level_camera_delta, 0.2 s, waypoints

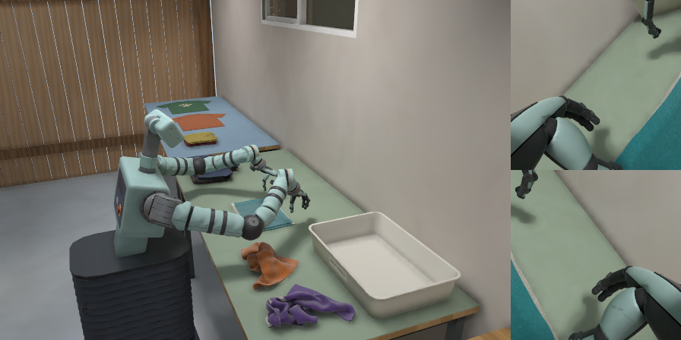R 164 868 1638, -6 100 4, 80 2 60, 56, tips 13 5 104, 18 74 105, 3 74 106. L 59 868 1851, 2 99 -12, -99 1 -13, 57, tips 13 -5 104, 18 -74 105, 4 -74 105. Base. Camera 939, -1 38 92, 100 3 0

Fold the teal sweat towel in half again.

R489497491499493499501t500499500i500501501m500500500 L502500487501507500501t500501500i500500499m500499500 B500500500
